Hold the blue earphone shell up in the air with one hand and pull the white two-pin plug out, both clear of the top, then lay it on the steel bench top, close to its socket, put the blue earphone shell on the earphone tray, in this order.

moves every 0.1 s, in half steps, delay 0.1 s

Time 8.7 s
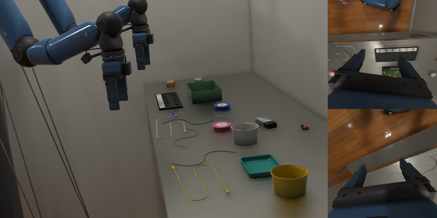C515 R458582579500600500515500599094e388540613 L473575695500600500515500599094e403541723

hold
B501499502
B505495506
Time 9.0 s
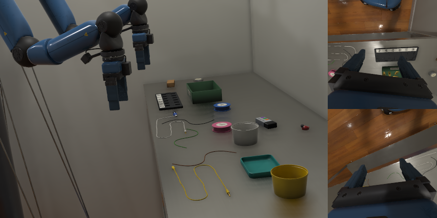C515 R458582579500600500515500599094e388540613 L473575695500600500515500599094e403541723

R500500500 L500500500 B511489512
B516484519
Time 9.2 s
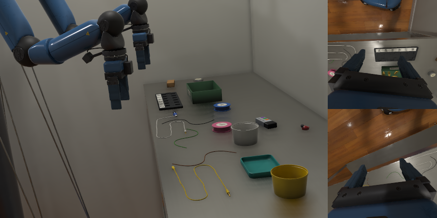C515 R461581580500600500513500599094e391540612 L474575695500600500513500599094e404541722

B521480525
B525476529
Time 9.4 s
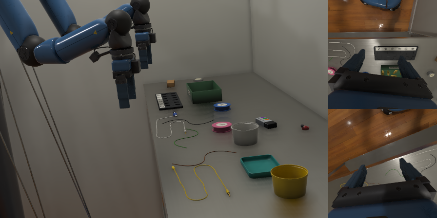C515 R469581579500600500510500600094e398540609 L478575695500600500510500600094e406541719

B528472533
B531470537
